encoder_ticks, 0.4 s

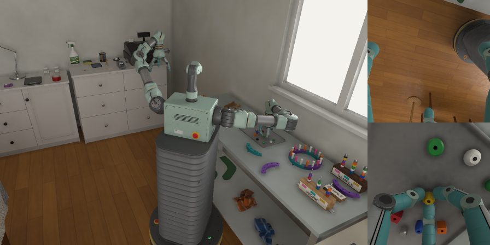R joints 75 70 -81 101 -129 103 41, 446 -437 22, 0 0 -100, -74 67 0, 15, tips 0 -15 147, 13 7 147, -14 8 147. L joints 142 42 -128 61 -111 138 -131, 498 415 398, 0 0 -100, 0 -100 0, 142, tips 0 82 147, 71 -41 147, -71 -41 147. Torso joints 318. Base. Camera -1323 -427 1044, 82 29 -49, 34 -94 2
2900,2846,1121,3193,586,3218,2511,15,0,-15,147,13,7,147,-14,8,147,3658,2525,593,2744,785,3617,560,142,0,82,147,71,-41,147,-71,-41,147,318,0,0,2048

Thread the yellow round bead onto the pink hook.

2996,2909,1127,3218,585,3336,2414,0,0,-12,145,9,5,144,-9,5,144,3659,2525,594,2745,785,3617,562,142,0,82,147,71,-41,147,-71,-41,147,318,0,0,2048
